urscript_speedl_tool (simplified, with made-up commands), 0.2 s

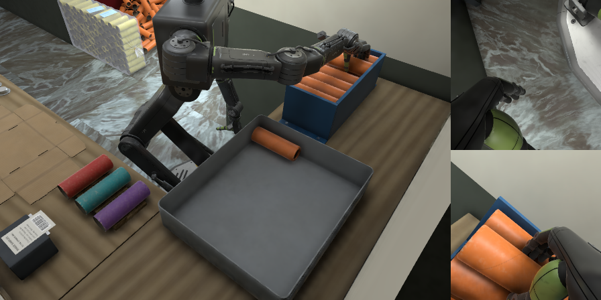R 490 743 1214, 20 96 18, 60 -27 76, 62, tips 15 7 124, 21 84 125, 4 85 125, -13 87 122, -28 89 109. L -10 1331 1435, -63 72 30, -74 -67 8, 96, tips 15 12 123, 21 -106 124, 4 -106 125, -13 -107 122, -28 -104 102. Base. Camera 1685, -1 71 70, 100 1 0

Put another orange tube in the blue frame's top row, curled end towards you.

right: speedl(in_tool([0.003, 0.002, -0.101, 0.09, 0.07, -0.27]), a=5)
right: rq_move(62)
right: set_thumb([0.000, -0.015, 0.000])
right: set_index([0.000, 0.016, 0.000])
right: set_middle([0.001, 0.026, -0.001])
right: set_ring([0.000, 0.017, 0.000])
right: set_little([-0.001, 0.017, -0.005])
left: speedl(in_tool([0.000, 0.000, 0.000, 0.00, 0.00, 0.00]), a=5)
left: rq_move(0)
left: set_thumb([0.000, 0.000, 0.000])
left: set_index([0.000, 0.000, 0.000])
left: set_middle([0.000, 0.000, 0.000])
left: set_ring([0.000, 0.000, 0.000])
left: set_little([0.000, 0.000, 0.000])
set_base([0.000, 0.000, 0.00])
